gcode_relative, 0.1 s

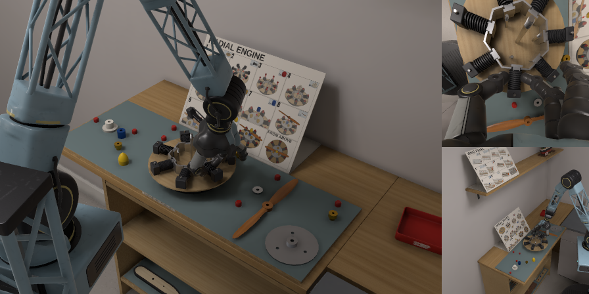R 509 -199 989, 27 22 -94, 86 -50 13, 20, tips 0 -23 175, 30 94 176, 0 20 178, -30 95 176. Base. Camera -526 -553 1844, 77 24 -59, 31 -95 1

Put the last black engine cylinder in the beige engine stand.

G91 G1 X-0.1 Y-0.4 Z-1.5 A0.0 B0.0 C0.0 S5.1
